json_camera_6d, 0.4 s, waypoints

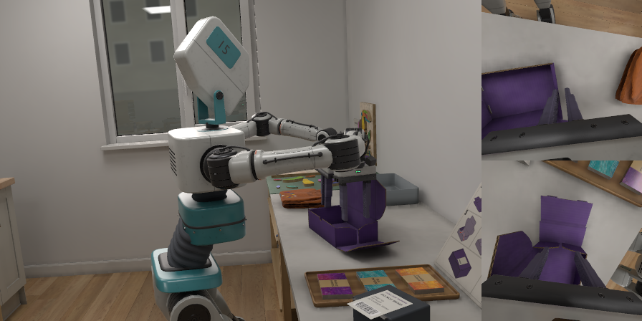R 379 181 1483, 6 98 17, -97 10 -21, 66. L 327 162 1719, 4 96 28, -24 -26 93, 18. Base. Camera 559, -7 -98 -17
{"right": {"position": [0.379, 0.181, 1.483], "rotation": [0.225, 0.156, -0.962, -0.973, 0.096, -0.212], "gripper": 0.066}, "left": {"position": [0.327, 0.162, 1.719], "rotation": [-0.970, 0.103, -0.220, -0.240, -0.263, 0.934], "gripper": 0.018}, "base": [0.000, 0.000, 0.000]}

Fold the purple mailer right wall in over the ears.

{"right": {"position": [0.372, 0.163, 1.436], "rotation": [-0.041, 0.226, -0.973, -0.999, -0.014, 0.039], "gripper": 0.048}, "left": {"position": [0.329, 0.173, 1.722], "rotation": [-0.970, 0.102, -0.220, -0.240, -0.268, 0.933], "gripper": 0.018}, "base": [0.000, 0.000, 0.000]}
